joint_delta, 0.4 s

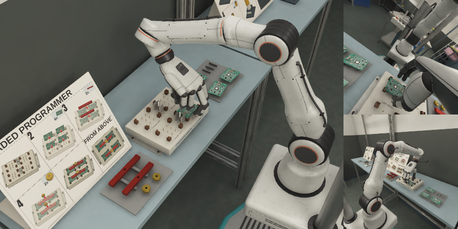R joints 0 22 88 -47 137 134, 492 -7 75, -1 1 -100, -99 10 1, 63, tips 21 24 176, 33 108 178, 9 108 178, -14 57 94, -31 56 84. Torso joints 396. Base. Camera 20 961 1121, 34 -61 -71, -88 -48 0

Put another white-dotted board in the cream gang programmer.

R545480469387612374499t500501500i500500500m500500500r500500499l500500500 B500500500
